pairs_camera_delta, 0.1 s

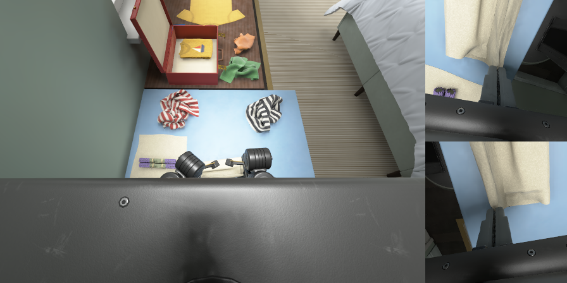R 144 141 754, 0 40 91, -10 -91 40, 2. L -70 161 745, 0 40 92, 10 91 -40, 2. Base. Head 0 66. Camera 1617, 0 -41 -91

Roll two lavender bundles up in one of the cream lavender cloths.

R: position x=-2 y=-24 z=-4 grip=-2 | L: position x=-2 y=-23 z=-3 rotation rx=+0.0 ry=-0.1 rz=+0.0 grip=-2 | base forward=+0 left=+0 turn_left=+0.0
